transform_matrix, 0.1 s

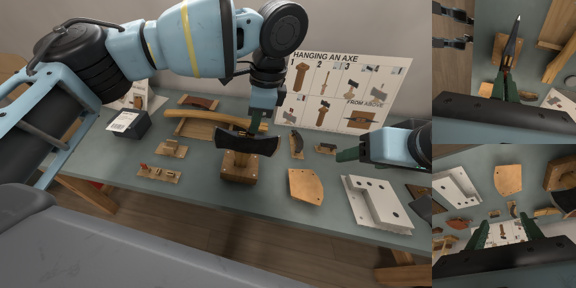R 434 -223 218, 49 1 -87, -3 100 -1, 64. L 492 0 208, -2 0 -100, 100 3 -2, 4. Base. Head 15 48. Camera 176 20 481, 64 17 -75, 25 -97 0
right matrix: -0.873 -0.030 0.486 0.434 -0.029 1.000 0.010 -0.223 -0.486 -0.006 -0.874 0.218; gripper: 0.064
left matrix: -0.033 0.999 -0.022 0.492 0.999 0.032 -0.004 0.000 -0.003 -0.022 -1.000 0.208; gripper: 0.004
base: 0.000 0.000 0.000
head: 0.254 0.843

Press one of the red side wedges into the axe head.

right matrix: -0.873 -0.030 0.486 0.434 -0.029 1.000 0.009 -0.223 -0.486 -0.006 -0.874 0.218
left matrix: -0.032 0.999 -0.021 0.492 0.999 0.032 -0.004 0.000 -0.003 -0.021 -1.000 0.195; gripper: 0.000
